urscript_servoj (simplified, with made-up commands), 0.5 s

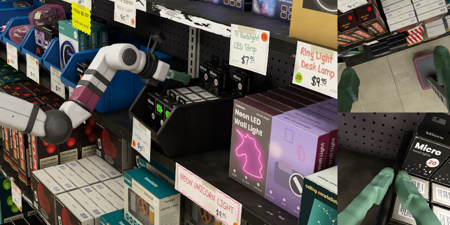R joints 52 23 83 12 -70 -166, 706 -302 146, 91 -2 -41, -3 -100 -1, 3. L joints 46 117 119 -57 92 35, 288 284 258, 43 -4 -90, -7 -100 1, 100. Torso joints 916. Camera -185 -1490 612, 54 76 -36, 82 -57 2
right: servoj([0.9160, 0.3977, 1.4571, 0.2132, -1.2203, -2.8967])
right: rq_move(247)
left: servoj([0.7951, 2.0498, 2.0756, -0.9891, 1.6134, 0.6101])
left: rq_move(0)
set_torso([0.916])

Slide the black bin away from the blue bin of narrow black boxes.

right: servoj([0.9160, 0.3991, 1.4567, 0.2161, -1.2191, -2.8975])
right: rq_move(217)
left: servoj([0.7935, 2.0527, 2.0766, -0.9875, 1.6103, 0.6093])
